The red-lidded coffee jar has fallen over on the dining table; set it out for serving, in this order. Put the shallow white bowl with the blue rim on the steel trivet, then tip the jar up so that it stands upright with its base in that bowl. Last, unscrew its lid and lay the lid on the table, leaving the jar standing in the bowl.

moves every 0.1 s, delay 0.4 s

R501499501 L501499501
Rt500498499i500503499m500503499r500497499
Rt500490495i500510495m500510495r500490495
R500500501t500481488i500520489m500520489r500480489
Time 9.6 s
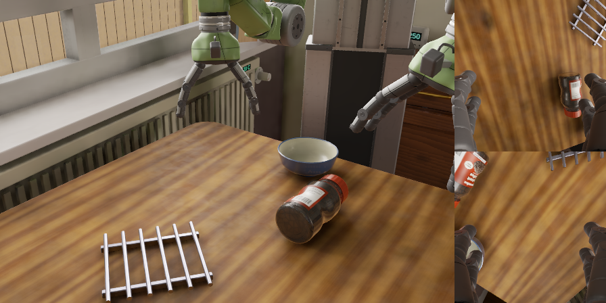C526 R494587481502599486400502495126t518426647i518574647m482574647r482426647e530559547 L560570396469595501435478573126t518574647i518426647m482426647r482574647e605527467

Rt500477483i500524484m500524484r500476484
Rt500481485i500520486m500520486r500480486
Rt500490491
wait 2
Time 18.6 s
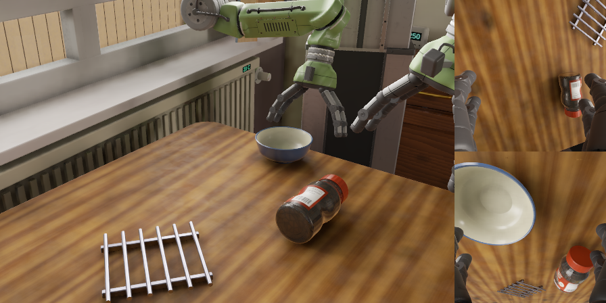C526 R543611515482594471584500446126t518413640i518585640m482585640r482415639e483551562 L560570396469595501435479573126t518574647i518426647m482426647r482574647e605528466

hold
hold
R501500502
Re500506503
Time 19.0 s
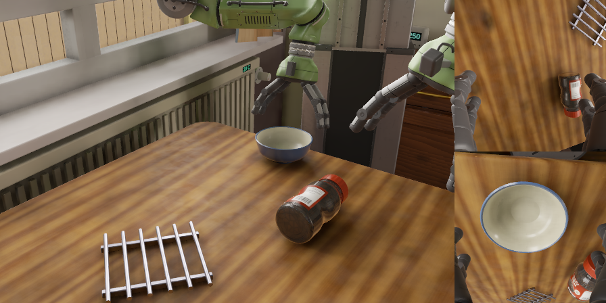C526 R535611525485596476584499446126t518414639i518586640m482586639r482414639e470543555 L560570396470595501435479573126t518574647i518426647m482426647r482574647e605527467

hold
hold
hold
R501504501t500504503i500497502m500497502r500502502
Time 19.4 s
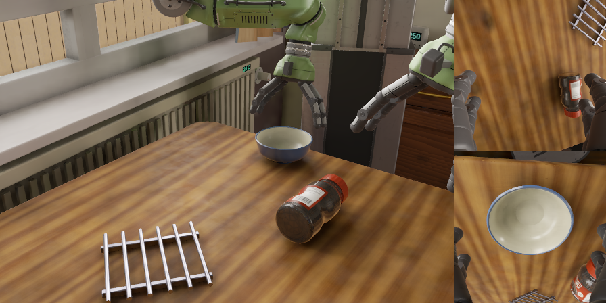C526 R535611527485596476584500446126t518414639i518586640m482586639r482414639e468542552 L560570396469595501435478573126t518574647i518426647m482426647r482574647e605527467

R501510500t500506503i500495503m500495503r500504503
R500519499t500505503i500495503m500495503r500505503
R498525498t500503501i500495502m500496502r500505502
R498524497t500509504i500485506m500486506r500515506
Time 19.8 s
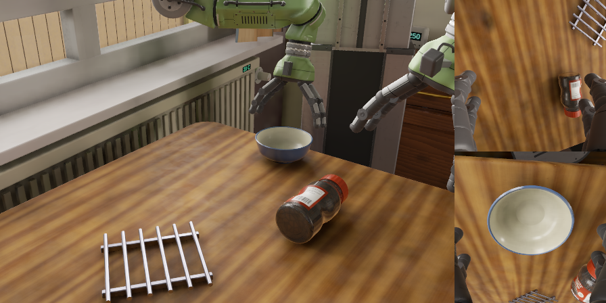C526 R534611527485596477584500446126t518414639i518586640m482586639r482414639e468543552 L560570396469595501435478573126t518574647i518426647m482426647r482574647e605527467

R498519497t500499500i500499501m500499501r500501501
R499513498t500505502i500489504m500489504r500511504e504506517 Le500499499
R499509499t500496499i500507498m500506498r500494498
R500504500t500497499
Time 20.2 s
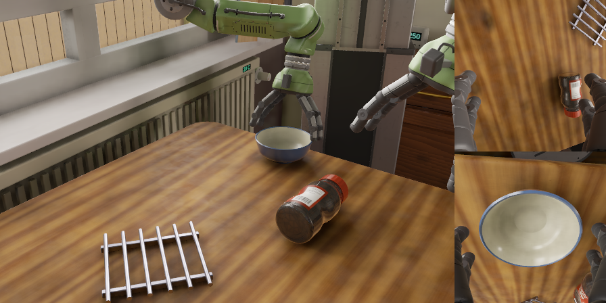C526 R534620526485596477584500446126t518420643i518580643m482580642r482419642e469544555 L560570396469595501435478573126t518574647i518426647m482426647r482574647e605527467

Rt500496498i500508497m500507497r500494498
Rm500503499
R501500501t500507503i500495502m500496502r500503501
Rt500513504i500488504m500489504r500509504
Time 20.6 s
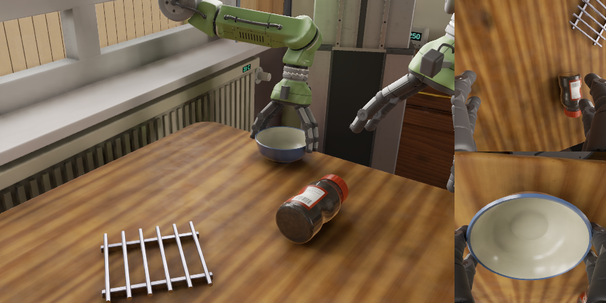C526 R533625525485596476584500446126t518422644i518576645m482576645r482423644e471546561 L560570396469595501435478573126t518574647i518426647m482426647r482574647e605527467

Rt500513503i500487503m500486503r500513503
Rt500505501i500497501m500489502
Rt500499501i500488504m500487505r500507503
Rt500514505i500464507m500464508r500529508
